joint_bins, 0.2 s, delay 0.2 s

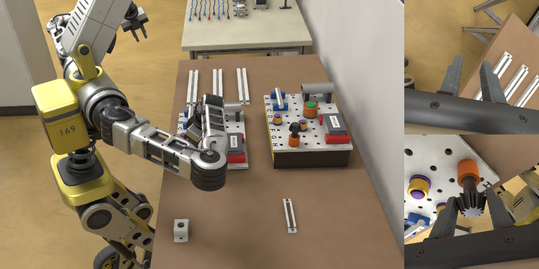R joints 81 67 -86 130 -75 77 121, 287 -168 92, -21 35 -91, -87 -50 1, 41. L joints 91 89 -68 115 -98 100 -76, 378 456 224, 28 20 -94, 95 -16 25, 26. Torso joints 394. Base. Camera -155 -1159 976, 35 71 -61, 88 -48 -6

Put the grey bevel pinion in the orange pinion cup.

127 128 127 127 127 127 127 71 128 128 128 128 128 128 128 61 128 128 128 128
